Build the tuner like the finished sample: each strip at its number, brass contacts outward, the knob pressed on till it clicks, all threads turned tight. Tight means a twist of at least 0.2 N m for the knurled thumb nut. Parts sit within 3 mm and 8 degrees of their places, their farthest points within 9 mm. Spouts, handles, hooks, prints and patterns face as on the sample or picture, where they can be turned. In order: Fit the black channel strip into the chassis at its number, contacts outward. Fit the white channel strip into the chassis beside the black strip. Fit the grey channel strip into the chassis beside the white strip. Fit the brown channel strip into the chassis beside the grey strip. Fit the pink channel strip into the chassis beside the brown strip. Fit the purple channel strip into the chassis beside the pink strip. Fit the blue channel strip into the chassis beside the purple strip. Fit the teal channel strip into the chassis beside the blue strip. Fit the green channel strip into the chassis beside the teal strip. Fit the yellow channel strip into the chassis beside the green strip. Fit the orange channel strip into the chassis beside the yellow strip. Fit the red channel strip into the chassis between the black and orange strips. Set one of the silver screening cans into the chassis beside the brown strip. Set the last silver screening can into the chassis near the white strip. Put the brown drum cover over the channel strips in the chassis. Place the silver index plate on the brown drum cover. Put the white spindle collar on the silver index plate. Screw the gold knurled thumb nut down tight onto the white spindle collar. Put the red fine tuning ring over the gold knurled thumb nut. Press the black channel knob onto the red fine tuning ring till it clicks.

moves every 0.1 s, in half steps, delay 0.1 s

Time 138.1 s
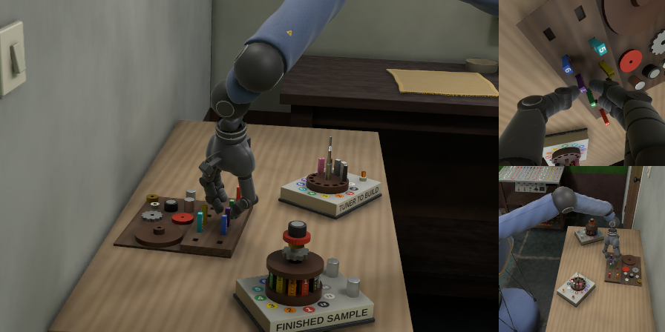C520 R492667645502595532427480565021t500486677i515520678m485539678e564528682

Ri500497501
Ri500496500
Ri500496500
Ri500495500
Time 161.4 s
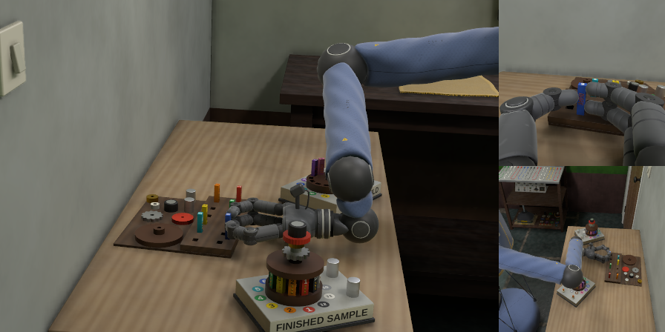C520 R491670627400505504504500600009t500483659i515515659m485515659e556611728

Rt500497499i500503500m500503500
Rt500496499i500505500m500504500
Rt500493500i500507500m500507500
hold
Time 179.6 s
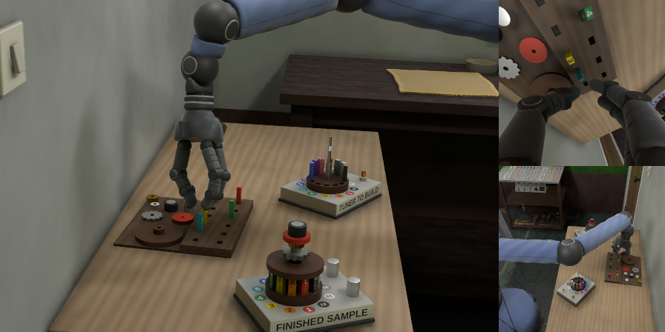C520 R475661635501595469577480440021t500486677i515520678m485539678e557563734

R504498498500500502500
hold
hold
R502504498500502500500
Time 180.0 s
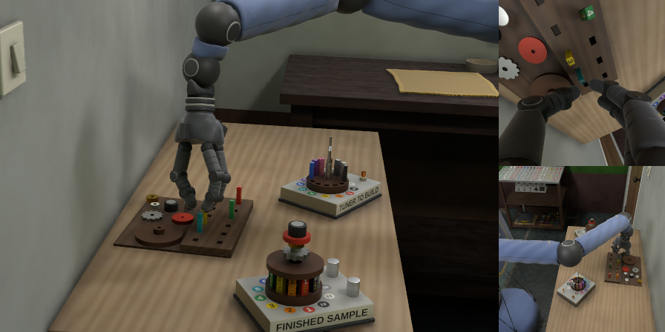C520 R475661635500595469578481440021t500486677i515520678m485539678e557563735

R504512498500506500500
R506520498500508502500
R506522498500510502500
R504518498
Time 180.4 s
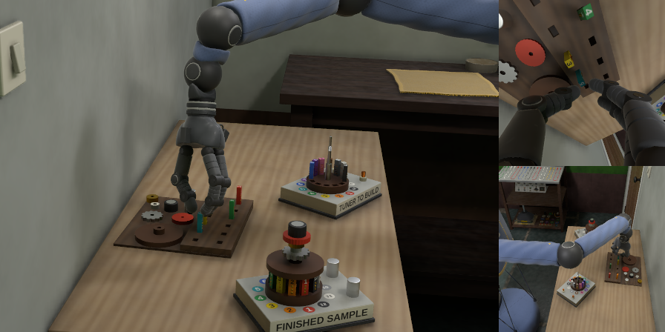C520 R476664635498595469575481437021t500486677i515520678m485539678e557566736

R504512498500504500500
R502506498
hold
hold
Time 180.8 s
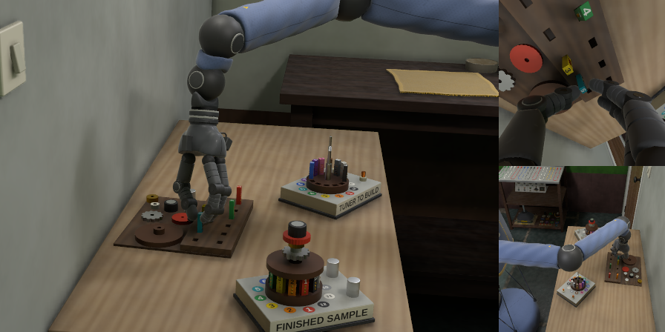C520 R476668635497595469573481434021t500486677i515520678m485539678e557568737

hold
Rt500502500i500497501
hold
Ri500497501
Ri500496500
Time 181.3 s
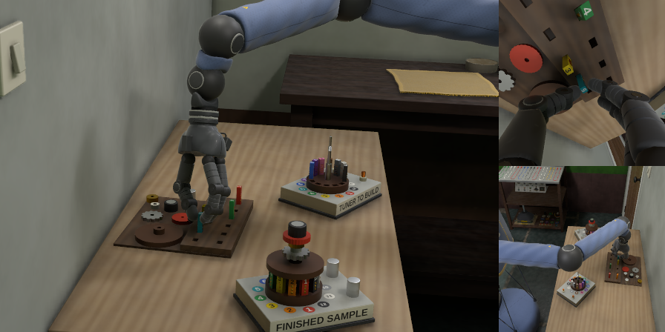C520 R476668635497595469573481434018t500488677i515518679m485539678e557568737

Ri500496500
Ri500495499
Ri500495499
Ri500495499
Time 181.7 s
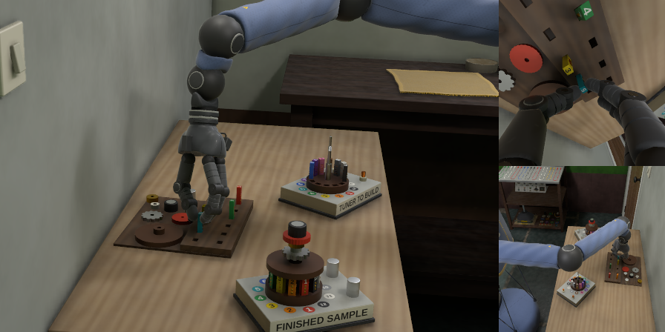C520 R476668635497595469573481434016t500488677i515514679m485539678e557568737

Ri500495499
Ri500495499
Rt500502499i500494498
Ri500494498
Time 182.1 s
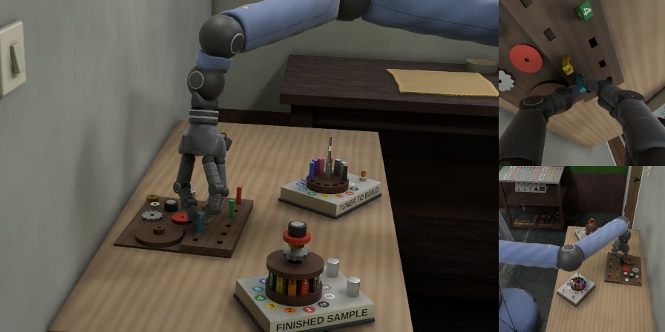C520 R476668635497595469573481434016t500487677i515512679m485539678e557568737

R502496498t500503499i500493498
R502486498
R504470500
R506450502500496500500
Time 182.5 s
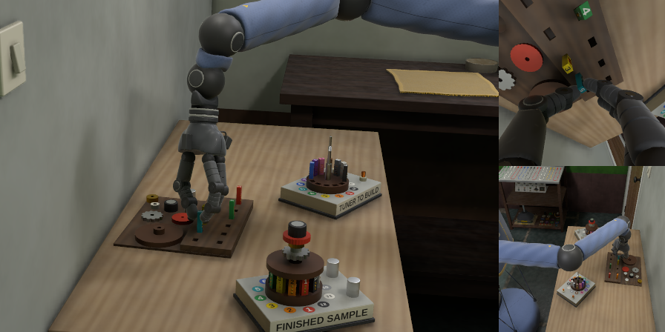C520 R476666635497595469573481434016t500487677i515511679m485539678e557568737

R510438508500490500500
R524440520502472500500e510454506
R538450532502448500500e510450502
R542462535500428500500e508448490
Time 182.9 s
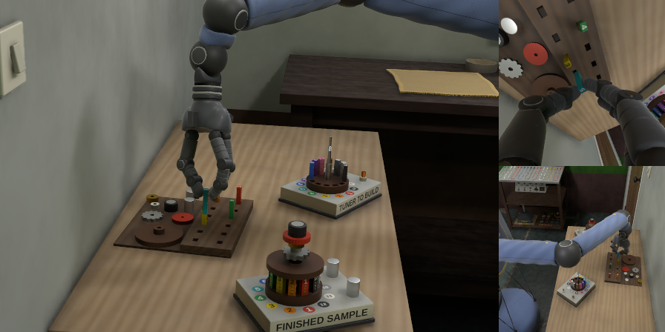C520 R480654638501595470582482446016t500487677i515511679m485539678e559560739

R542474537500418498500
R542480537502414498500
R542482535502412500500
R546484535502410500500
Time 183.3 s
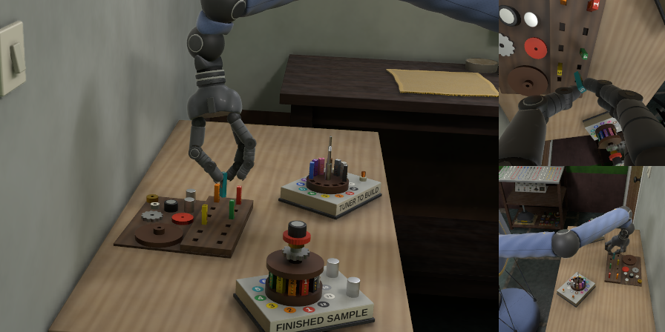C520 R489649647519595476598482503016t500487677i515511679m485539678e561548736

R548486537502408498500e509432428
R550488539502406498500
R550488539502402500500
R552488539502402500500
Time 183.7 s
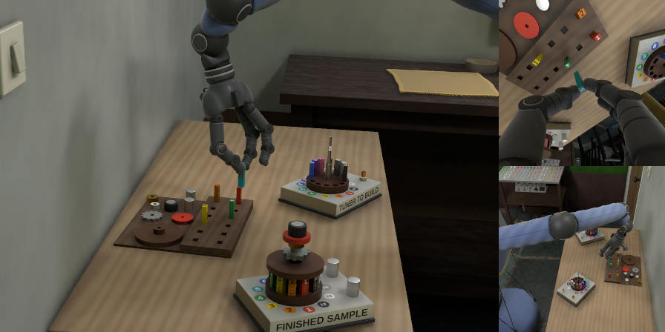C520 R498647655529595491579482559015t500487677i515511679m485539678e563533724

R555490541504402500500
R555492541504402500500
R555492541502402500500
R555494543502404500500
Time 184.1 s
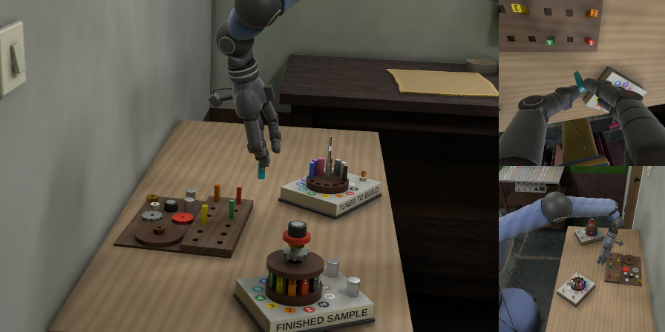C520 R511645665526595516510481598015t500487677i515511679m485539678e570516715

R555496543502404500500e532454518
R555498541500404500500e527470546
R555500545500404500500e527478564
R555504547500406500500e535472564
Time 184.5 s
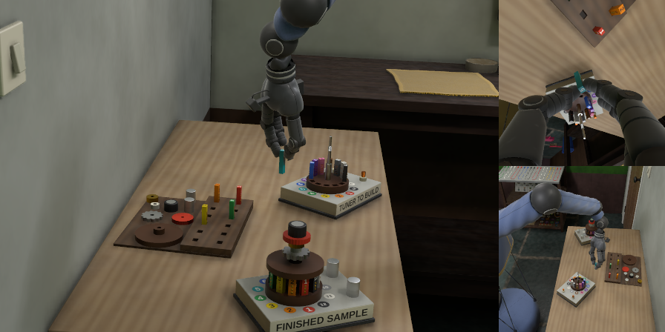C520 R522645676508595529442481579015t500487677i515511679m485539678e578504719

R555508547500408500500e541468562
R555514545500424500500e529490576
R549522545500450500500e511524590
R534526540500474500500e501532572
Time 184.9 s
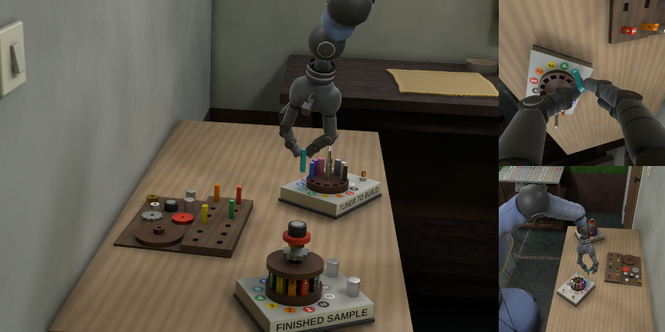C520 R533647686489595529407480530015t500487677i515511679m485539678e587498734

R522522526500490500500
R512510510
R506502502
hold
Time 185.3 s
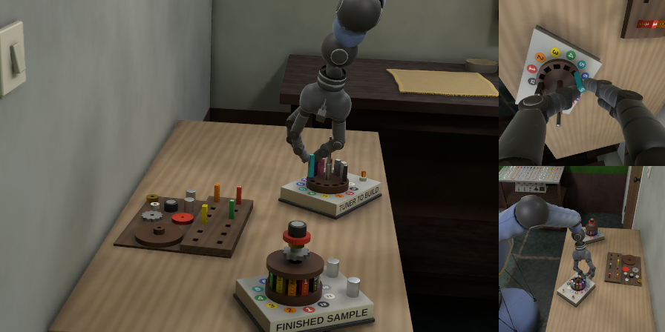C520 R537652691487595528405480523015t500487677i515511679m485539678e587502744

hold
hold
hold
R504502500500498500500
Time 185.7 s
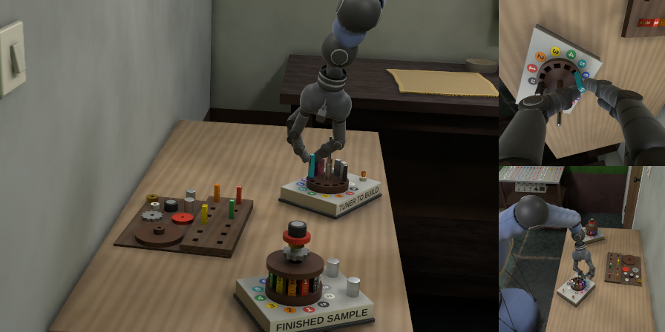C520 R537652692487595528405480523015t500487677i515511679m485539678e587502745

R506506500500496502500
R508512502498496502500e494520520
R508514502498496502500e490532530
R504516502e484536526
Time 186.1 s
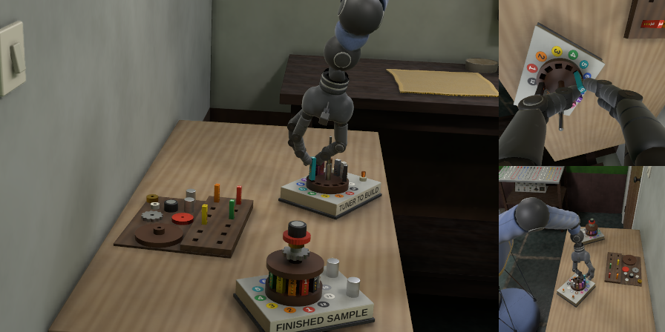C520 R538654692486595527404480521015t500487677i515511679m485539678e587504747

R502516498e482536518
R502514498t500502499i500500499
R502510498t500503499i500501499
R502502498i500502499
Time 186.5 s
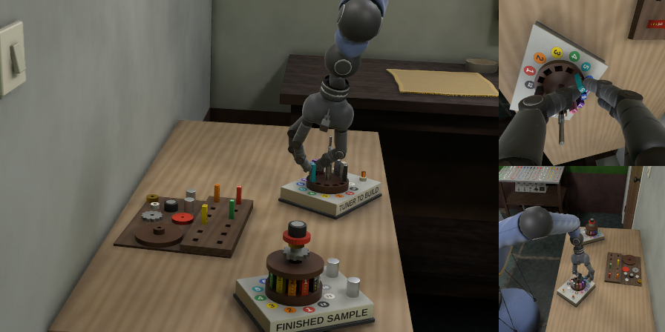C520 R538658692485595526404479520016t500487677i515512679m485539678e584510750

Rt500504499i500499499
R502498498i500497498
Rt500502500i500494498
Rt500497500i500503499
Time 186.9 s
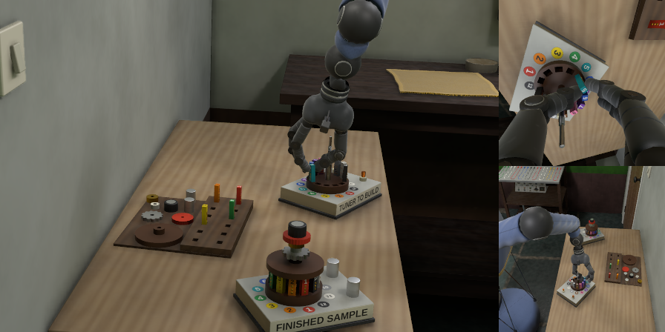C520 R539659692485595526404479520014t500489676i515514678m485539678e584511750

Rt500495500
Rt500496499
Rt500497499i500505500
Rt500499499i500504501
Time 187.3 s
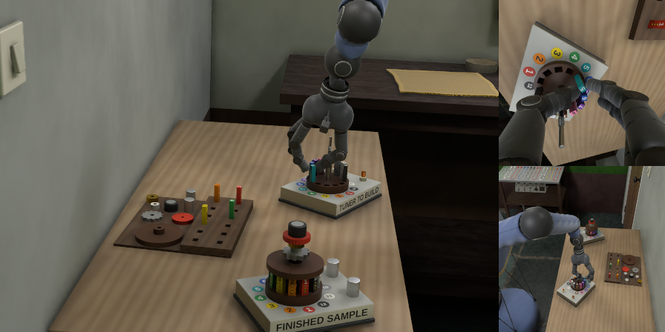C520 R538659692485595526404479520019t500486676i515516677m485539678e584511750

Rt500501500
Rt500503501
Rt500503501
Rt500503501
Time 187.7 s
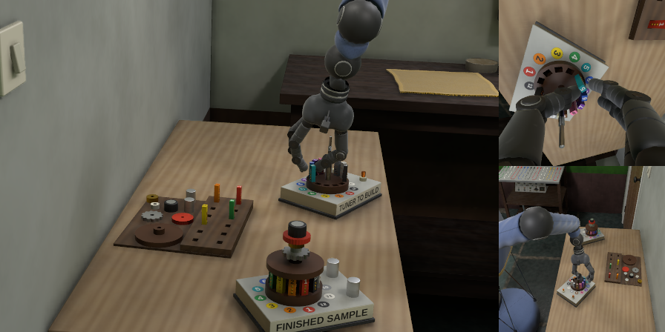C520 R538659692485595526404479520020t500487676i515520678m485539678e584511750

Rt500503501
Rt500501501
hold
Rt500498499
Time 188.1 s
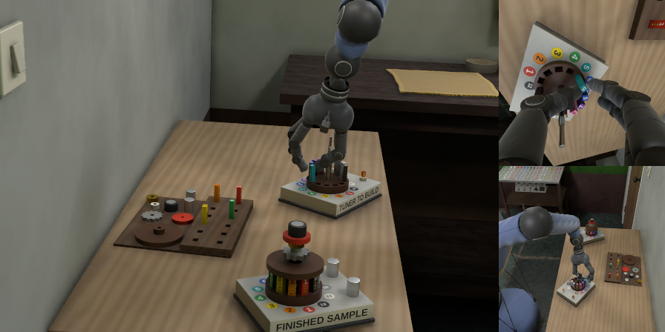C520 R539658692485595526404479520018t500489677i515520678m485539678e584511750

R502496498t500496499
R502488498
R500476496t500497499
R496456490
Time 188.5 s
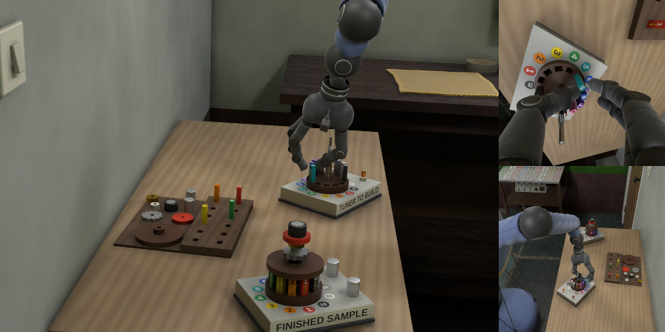C520 R538657692485595526404479520021t500486676i515520678m485539678e584510750

R488440480500502500500t500501500
R474432462500510500500
R457432447502516498500t500501501
R443450439502518498500
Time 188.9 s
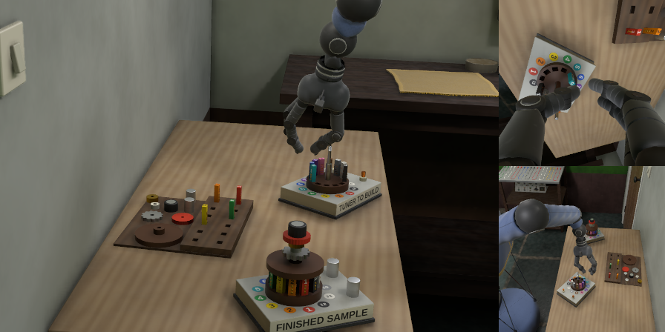C520 R534644687486595527405479525021t500486676i515520678m485539678e587505748

R433470435502520500500i500501500e469502416
R423492431502524500500e457518407
R417510429502526500500e447538401
R415526429502526500500e445554401
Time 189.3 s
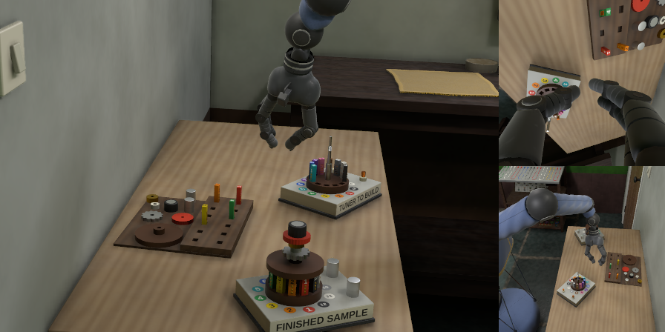C520 R518640673493595530411480540021t500486677i515520678m485539678e580504729

R417538431502524500500e445564401
R427550439502522502500e457556397
R437556449500520502500e469546398
R458554463500514502500
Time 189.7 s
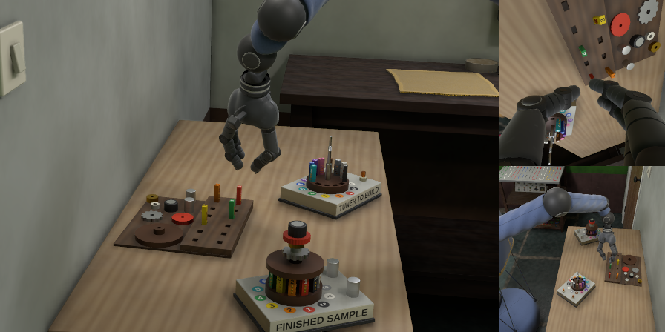C520 R502648660499595532418481554021t500486677i515521678m485539678e569516707

R476548478
R490540492500502502500
R498524498
R502510498
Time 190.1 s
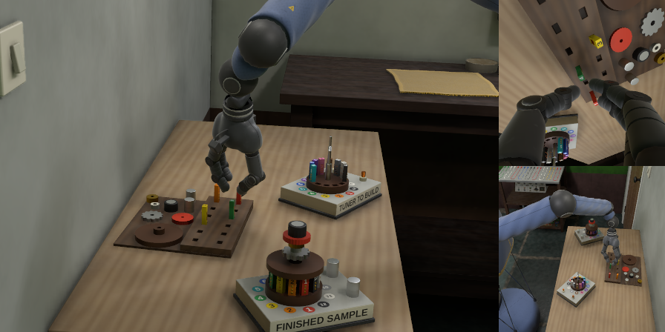C520 R495660655501595532422481560021t500486677i515521678m485539678e565524696

hold
hold
hold
R500504498500502502500
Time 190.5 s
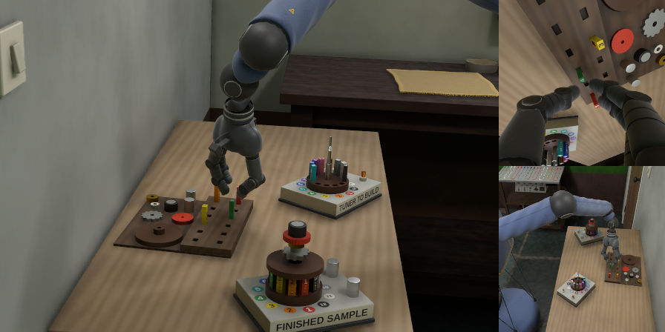C520 R495661655501595532422481560021t500486677i515521678m485539678e564525696

R500512498500504500500
R500520498500506500500
R498524498500508500500
R500520498500506500500
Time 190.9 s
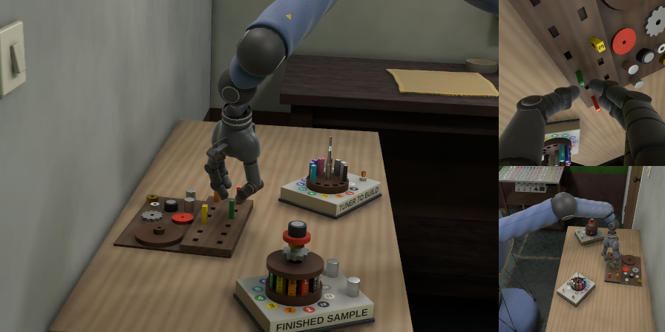C520 R495664655502595531425480563021t500486677i515521678m485539678e563527696

R502512498
R502504498
hold
hold
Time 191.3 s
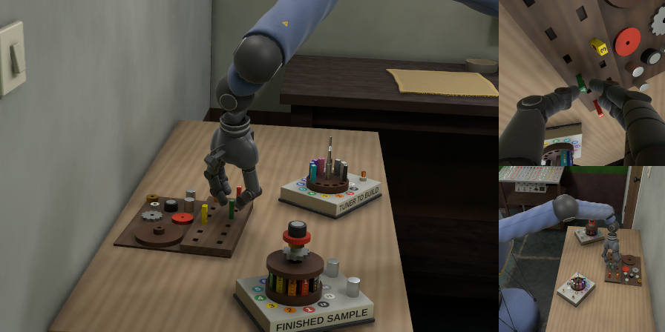C520 R494667655502595531426481564021t500486677i515521678m485539678e562530696

Rt500502500i500497501
hold
Ri500497501
Ri500495500
Ri500495499
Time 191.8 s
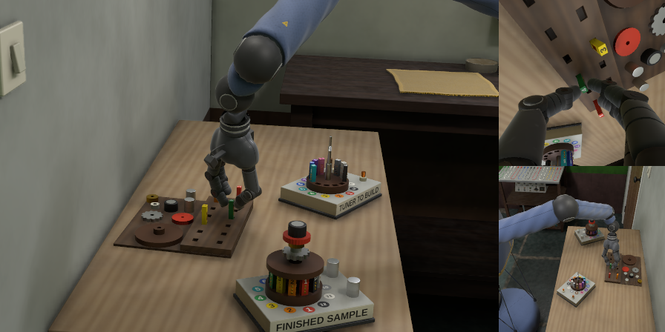C520 R494667655502595531426481564018t500488677i515518680m485539678e562530696

Ri500494499
Ri500495499
Ri500494498
Rt500501500i500493498
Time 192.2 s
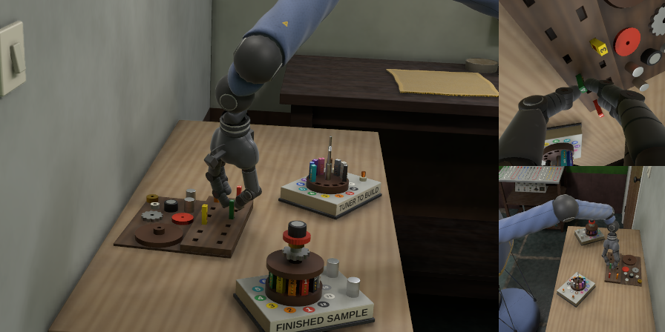C520 R494667655502595531426481564016t500487677i515513679m485539678e562530696

Rt500502500i500493497
Rt500503499i500493497
Rt500504499i500493497
R502496500t500505498
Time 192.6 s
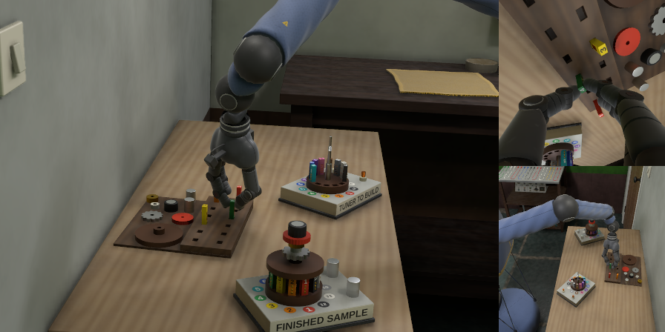C520 R494667655502595531426481564015t500487677i515511678m485539678e562530696

R502486500
R502472498500502500500
R504452500500510500500
R508438502500522500500
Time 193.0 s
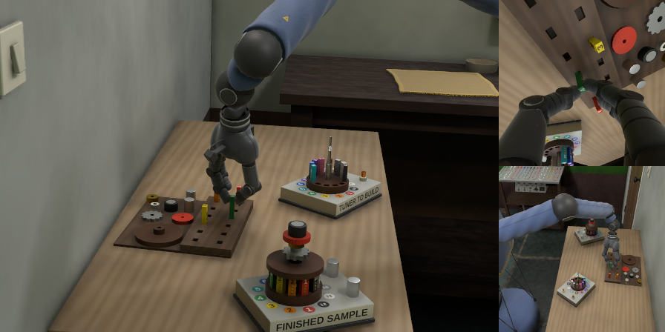C520 R494663655503595531427481565015t500488677i515511678m485539678e562529696

R514442508500550500500e506488498
R518456512500576500500e502496498
R520468516500588498500e498502504
R520476518500594498500e494510524
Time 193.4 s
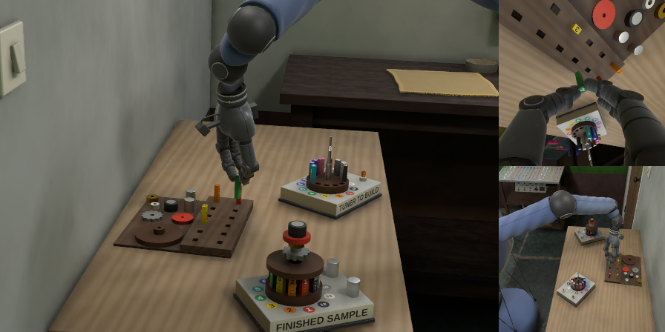C520 R498652657515595527461481590015t500488677i515511678m485539678e565524698

R522482518500596498500
R524484518500594498500
R526486520500594498500
R528488518500592500500
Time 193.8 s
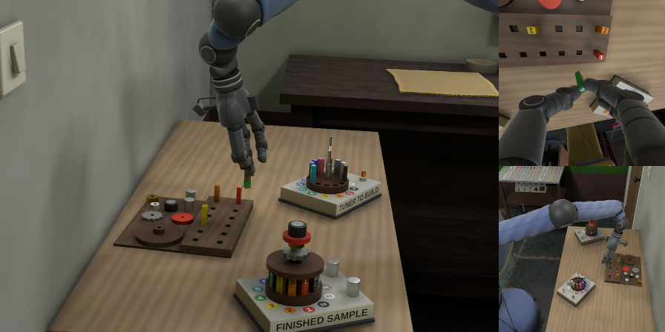C520 R503649661529595510529481594015t500488677i515511678m485539678e564527711

R528488518500588500500
R526490516498584498500
R526490514498582498500
R528492516500582500500e527548622
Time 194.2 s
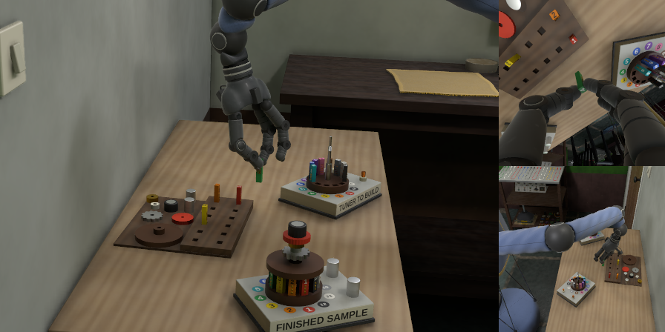C520 R508647664529595490581481556015t500488677i515511678m485539678e566536739

R528490516500584500500e533548618
R528490514498584500500e537552614
R528492514498584500500e541552606
R528494516498582500500e543548595
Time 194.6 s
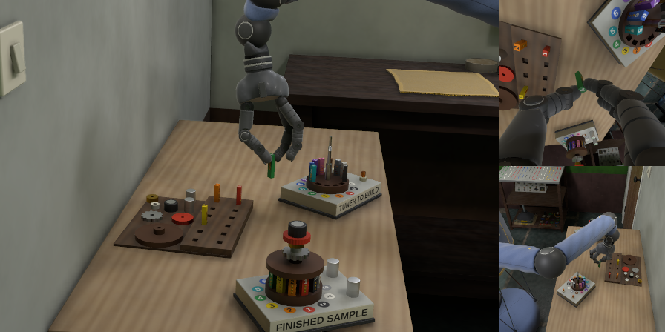C520 R514646667517596475598482498015t500488677i515511678m485539678e574546765

R528494516498582500500e543542583
R528494514498582500500e539534568
R528494512500582498500e535528558
R530494512500584498500e531522548
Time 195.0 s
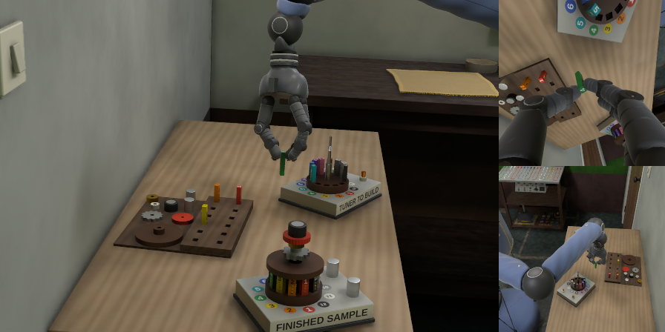C520 R519645670498595470578483440015t500488677i515511678m485539678e583554783

R528496512500582500500e524512534
R528496512500580500500e516506522
R528496512500580500500e508500510
R526498512500580500500e500494498
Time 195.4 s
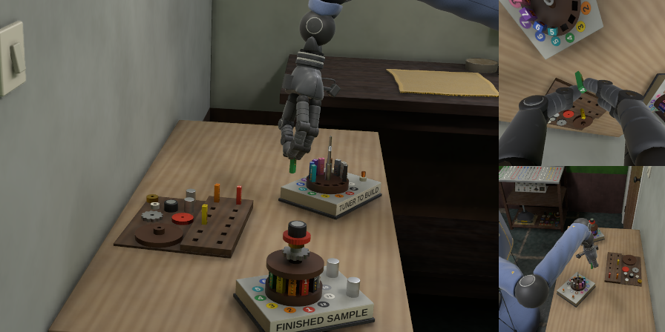C520 R525644673481595476530483406015t500488677i515511678m485539678e589556790

R526500512500580500500e492488484
R526502512502580498500e482484472
R524502512502580498500e476482464
R522502512502580500500e471482456
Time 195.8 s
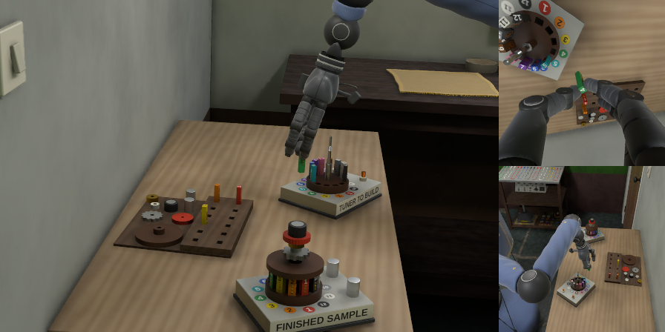C520 R530645677471595492471483406015t500488677i515511678m485538678e587553787

R522504512502580500500e473468450
R524506510500580498500e483426438
R524508512502580498500e491394426
R526512518502572500500e499398432
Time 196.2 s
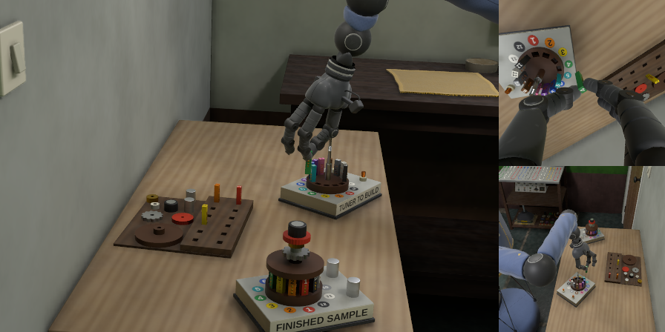C520 R534647681472595509423483439015t500488677i515511678m485539678e582543776

R526518522502558500500e505422450
R522518522500536500500e510452472
R516516516e510474492
R510508510
